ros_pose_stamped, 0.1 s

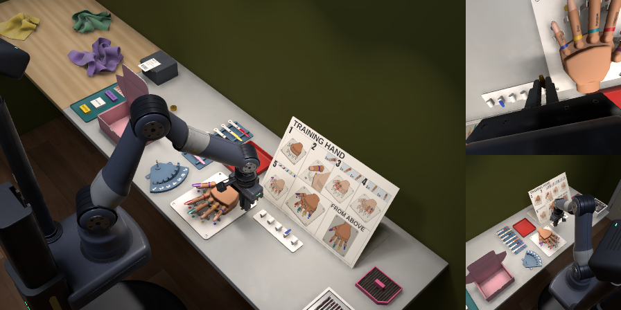R 463 -204 75, 1 2 -100, -2 100 2, 11. Base. Camera -288 -1006 1444, 46 52 -72, 75 -66 -1
pose: {position: {x: 0.4630, y: -0.2044, z: 0.0751}, orientation: {x: -0.011, y: 1.000, z: 0.010, w: 0.005}}
gripper: {position: 0.0113}
base: {forward: 0.0000, left: 0.0000, turn_left: 0.000}

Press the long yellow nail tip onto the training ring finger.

pose: {position: {x: 0.4156, y: -0.1724, z: 0.0752}, orientation: {x: -0.028, y: 0.999, z: 0.028, w: 0.004}}
gripper: {position: 0.0095}
base: {forward: 0.0000, left: -0.0001, turn_left: 0.000}
